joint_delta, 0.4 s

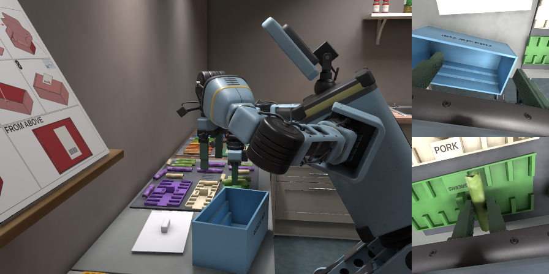R joints 117 10 -89 102 86 -91 80, 426 29 63, 1 1 -100, 20 -98 0, 20. L joints 140 73 -83 119 108 -108 50, 401 358 230, 0 0 -100, 0 -100 0, 110. Torso joints 355. Base. Camera 53 1369 519, 33 -92 -21, -94 -34 0

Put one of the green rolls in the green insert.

R492502476501490521500499 L502500501499501498500500 T499 B500500500
